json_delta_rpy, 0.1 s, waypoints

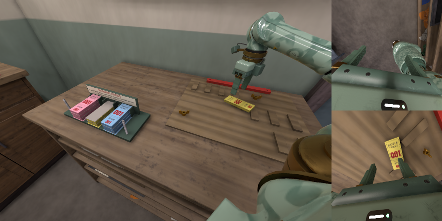R 378 -569 106, -1 -1 -100, -5 -100 1, 62. L 320 403 58, 0 0 -100, 0 -100 0, 110. Base. Head -37 41. Camera 199 -50 386, 60 -45 -66, -60 -80 0

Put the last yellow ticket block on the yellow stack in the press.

{"right": {"position": {"x": -15.3, "y": -26.0, "z": -25.4}, "rotation": {"roll": 0.4, "pitch": -0.3, "yaw": 4.0}}, "left": {"position": {"x": 0.7, "y": 0.3, "z": 0.1}, "rotation": {"roll": 0.1, "pitch": -0.2, "yaw": 0.0}}, "base": {"forward": -0.4, "left": -0.4, "turn_left": 0.0}, "head": {"pan": 0.3, "tilt": 0.0}}
